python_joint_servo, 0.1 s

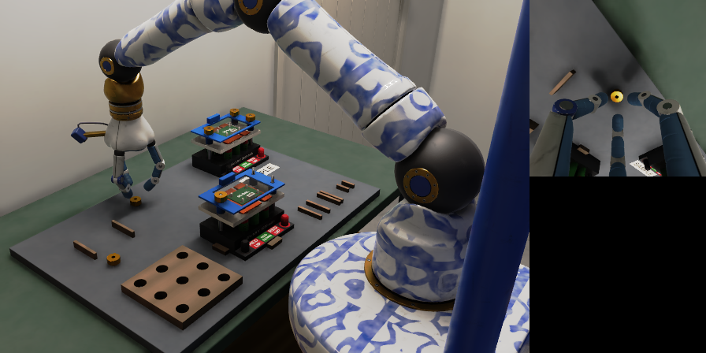R joints 2 52 10 71 -10 58 80, 637 38 62, 0 0 -100, 33 -94 0, 33, tips 0 -25 147, 21 13 146, -21 12 147. Torso joints 516. Base. Camera -161 666 630, 53 -70 -48, -79 -61 2
arm.servo_j([0.036, 0.909, 0.179, 1.234, -0.166, 1.017, 1.399])
arm.gripper.move(0.033)
arm.move_thumb(0.000, -0.025, 0.147)
arm.move_index(0.021, 0.013, 0.146)
arm.move_middle(-0.021, 0.012, 0.147)
torso.move(0.516)
base.move(0.000, 0.000, 0.000)

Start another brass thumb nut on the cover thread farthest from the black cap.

arm.servo_j([0.039, 0.912, 0.185, 1.235, -0.172, 1.014, 1.374])
arm.move_thumb(0.000, -0.025, 0.146)
arm.move_index(0.021, 0.012, 0.147)
arm.move_middle(-0.021, 0.012, 0.146)
